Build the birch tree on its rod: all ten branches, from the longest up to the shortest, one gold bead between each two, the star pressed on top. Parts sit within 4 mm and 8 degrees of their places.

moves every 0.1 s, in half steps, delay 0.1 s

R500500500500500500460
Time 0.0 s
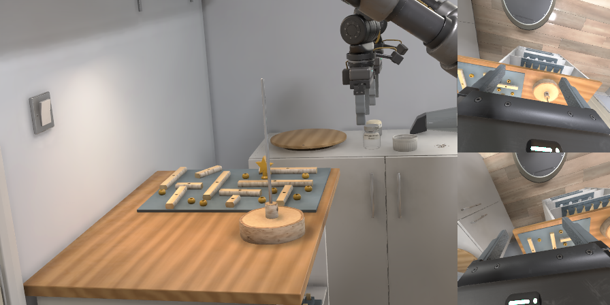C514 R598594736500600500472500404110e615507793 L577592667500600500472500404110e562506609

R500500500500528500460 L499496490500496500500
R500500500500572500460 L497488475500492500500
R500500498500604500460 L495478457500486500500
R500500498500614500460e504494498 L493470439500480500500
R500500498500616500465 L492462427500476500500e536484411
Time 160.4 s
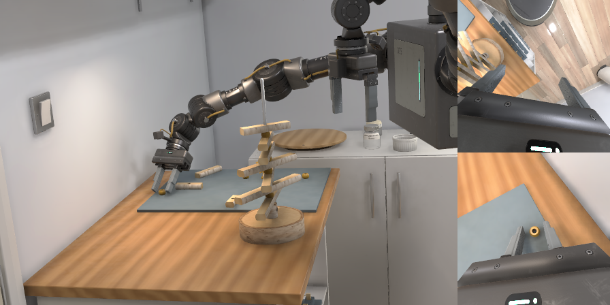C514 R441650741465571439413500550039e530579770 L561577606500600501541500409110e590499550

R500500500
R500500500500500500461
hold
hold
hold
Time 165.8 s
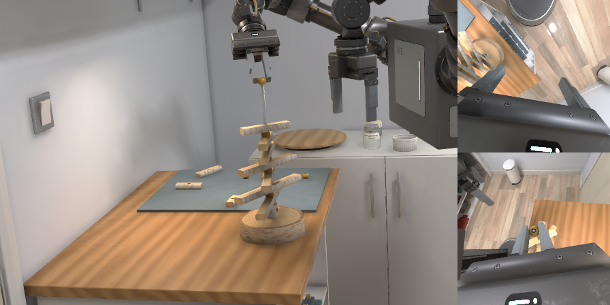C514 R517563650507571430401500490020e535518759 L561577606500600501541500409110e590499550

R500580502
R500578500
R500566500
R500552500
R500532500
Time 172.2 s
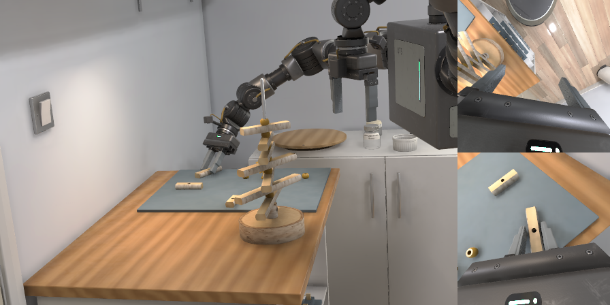C514 R474650786452571448427500568024e565569819 L561577606500600501541500409110e590499550

hold
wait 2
R500478498e502478502
R501454492e505470509
R507432475
R517426454500502500500
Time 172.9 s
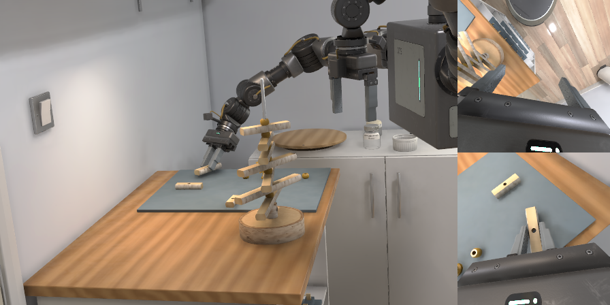C514 R474646785452571448427500568024e566565819 L561577606500600501541500409110e590499550

R523422434
R527424420500502500500
R530430415500502498500
R530432411500504498500
R530432411500504500500
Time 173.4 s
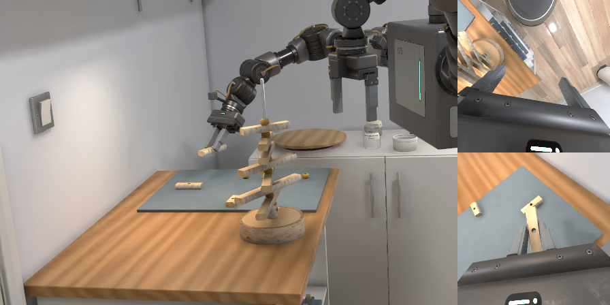C514 R480627769451571449428500570024e572558823 L561577606500600501541500409110e590499550

R530432411500504500500e494468495
R530432411498504500500e485464488
R530432411
R530432411500504500500
R530434411
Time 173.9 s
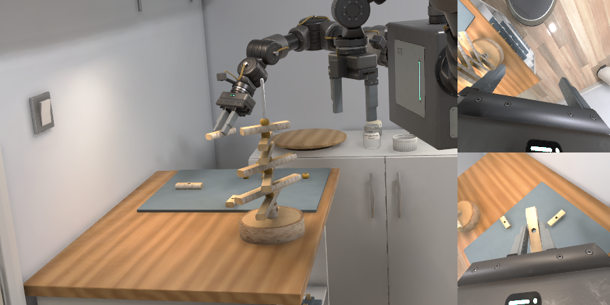C514 R489608744449571451431500573024e568548820 L561577606500600501541500409110e590499550

R530434411500504500500
R530432411500504500500
R530432411500504500500e457432449
R530432411500504498500
R530432411500504498500
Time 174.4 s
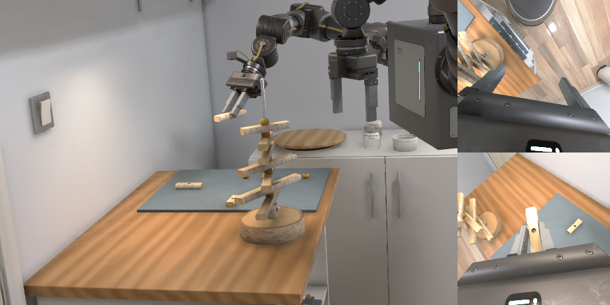C514 R497591721446571453434500575024e558533808 L561577606500600500541500409110e590499550

R532432411500504500500
R530432411500504500500
R532432411500504500500e478414411
R530434413500504500500e488414408
R532432411500504500500
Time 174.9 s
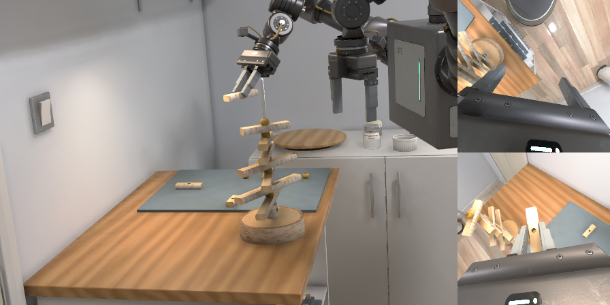C514 R505573699445571456437500578024e551512787 L561577606500600500541500409110e590499550

R532434409500504500500
R532438407500504500500
R533444405500504500500
R533450405
R530466415500502500500e514454409
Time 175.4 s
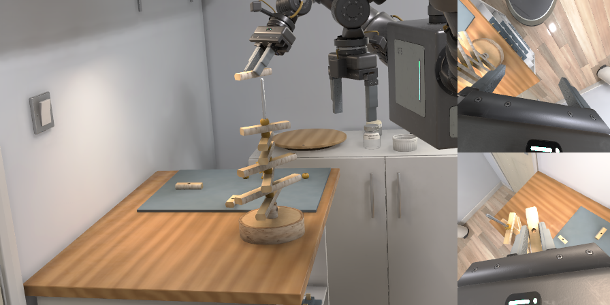C514 R513558675444571458440500580024e552496762 L561577606500600500541500409110e590499550

R524480430e512468425
R517492452e508482449
R511498471
R503500488
hold
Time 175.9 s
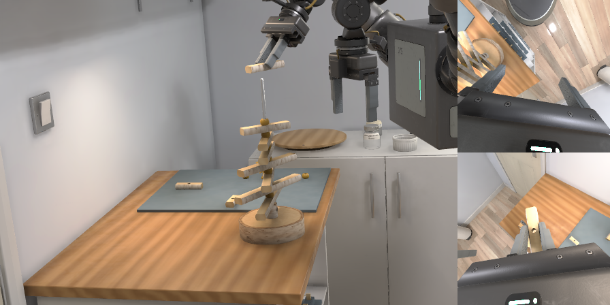C514 R519554661443571458441500581024e554491749 L561577606500600501541500409110e590499550

hold
hold
hold
R496500485
R491500469
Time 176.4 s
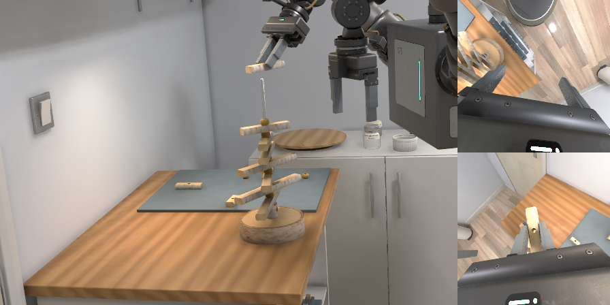C514 R518554660443571458441500580024e554491749 L561577606500600501541500409110e590499550

R489500456
R487502456
R490508465
R494514479
R497518492
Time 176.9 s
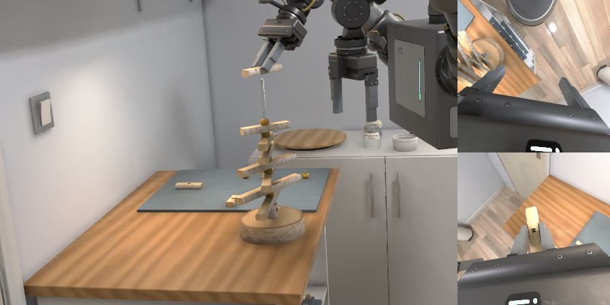C514 R516555651443571458441500581024e552492740 L561577606500600501541501409110e590499550

R500522500
R500528500
R500536500
R500548500
R502560500
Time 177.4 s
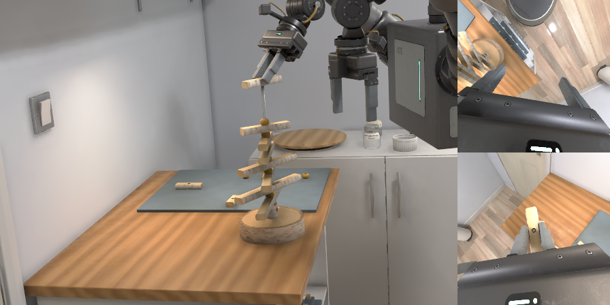C514 R515562651443571458441500580024e549495738 L561577606500600501541500409110e590499550

R500568500e478526481
R500568500
R500558500
R502546502
R502528502
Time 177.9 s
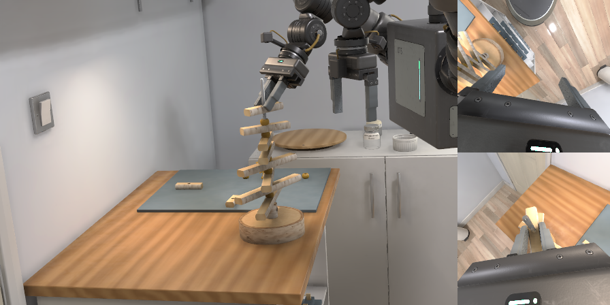C514 R515579651443571458441500580024e543503734 L561577606500600501541501409110e590499550

R502514500
R500504500
hold
hold
hold
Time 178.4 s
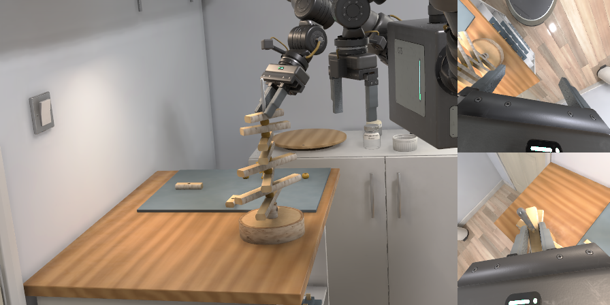C514 R515581651443571458441500580024e542505733 L561577606500600501541501409110e590499550

R500500500500500500515
hold
hold
hold
R506494505
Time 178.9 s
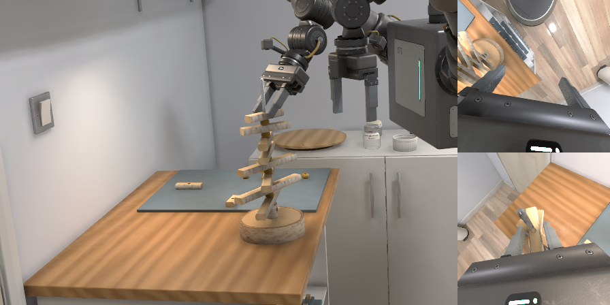C514 R515581651443571458441500580039e542505733 L561577606500600501541500409110e590499550

R515486510
R524476523
R528470537
R528474557
R524484575
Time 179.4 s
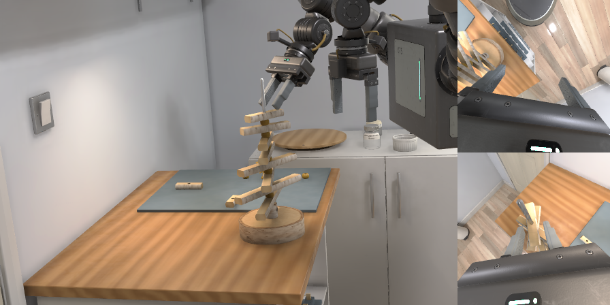C514 R521576658443571458441500580039e545499740 L561577606500600501541501409110e590499550

R515492582e518488576
R510496578
R507500561
R506500541
R502500522
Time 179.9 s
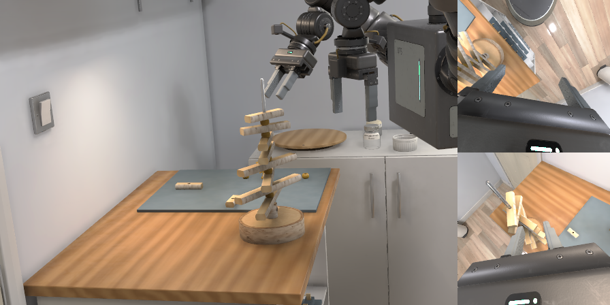C514 R523575675443571458441500580039e548498755 L561577606500600501541500409110e590499550

R501500510
hold
R500500500
hold
B500500499
B496500490
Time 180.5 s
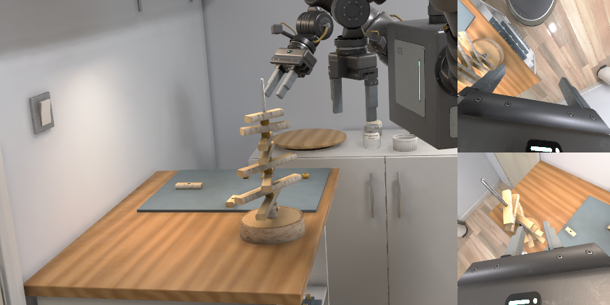C514 R523575677443571458441500580039e548499758 L561577606500600501541500409110e590499550

B490500473
R502498504 B483501456
L505496507 B479501446
R507496507498502502500 L505496507 B477501443
L502498502 B477501445
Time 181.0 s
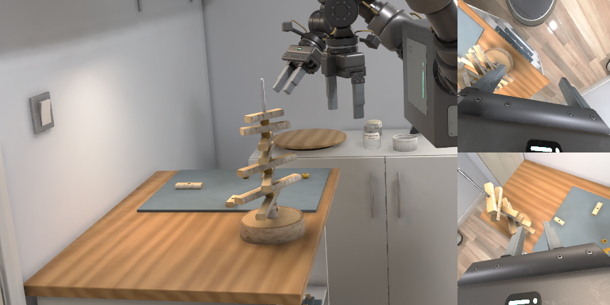C514 R534575697437571468456500590039e572499773 L559577622500600500525500403110e577499560

R500500496 B480501451
B486500465
B493500482
R494502497 L496502498
hold
